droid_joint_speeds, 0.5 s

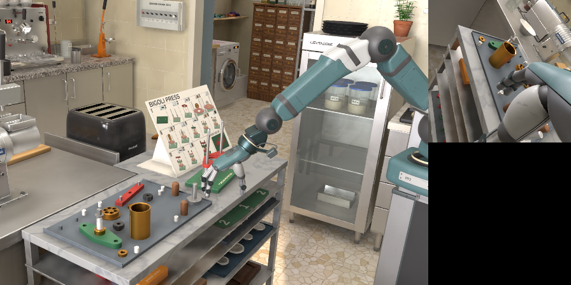R joints 37 39 94 9 0, 578 -376 123, 0 0 -100, 80 -60 0, 88, tips 15 -5 124, 24 98 126, 7 99 125. Torso joints 708. Base. Camera 1451 376 670, -69 -64 -33, -69 72 6

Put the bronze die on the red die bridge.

[0.00, 0.00, 0.00, 0.00, 0.00, 0.25, 0.000, -0.013, -0.002, -0.015, 0.012, -0.003, -0.001, -0.111, -0.095, 0.000, 0.000, 0.000, 0.000]
